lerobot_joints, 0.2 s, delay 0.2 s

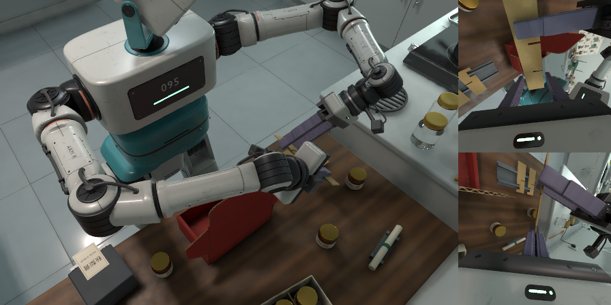R joints 96 9 -90 75 -62 50 -122, 497 184 246, 0 73 -68, 0 68 73, 2. L joints 108 61 -104 95 -33 86 23, 384 183 252, -34 -66 -67, 0 -71 70, 58. Torso joints 348. Base. Camera 731 -290 928, -49 39 -78, 63 78 0
{"right_j1.pos": 96.2, "right_j2.pos": 9.3, "right_j3.pos": -89.9, "right_j4.pos": 75.2, "right_j5.pos": -61.5, "right_j6.pos": 50.2, "right_j7.pos": -121.7, "right_grip.pos": 1, "left_j1.pos": 107.5, "left_j2.pos": 60.9, "left_j3.pos": -104.1, "left_j4.pos": 95.2, "left_j5.pos": -33.5, "left_j6.pos": 86.0, "left_j7.pos": 23.5, "left_grip.pos": 45, "t1.pos": 348.2, "forward.pos": 0.0, "left.pos": 0.0, "turn_left.pos": 0.0}

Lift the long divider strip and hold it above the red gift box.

{"right_j1.pos": 96.2, "right_j2.pos": 9.3, "right_j3.pos": -89.9, "right_j4.pos": 75.2, "right_j5.pos": -61.5, "right_j6.pos": 50.2, "right_j7.pos": -121.7, "right_grip.pos": 0, "left_j1.pos": 109.6, "left_j2.pos": 60.7, "left_j3.pos": -105.9, "left_j4.pos": 93.5, "left_j5.pos": -32.3, "left_j6.pos": 87.4, "left_j7.pos": 22.4, "left_grip.pos": 45, "t1.pos": 348.0, "forward.pos": -0.2, "left.pos": 0.0, "turn_left.pos": 0.0}
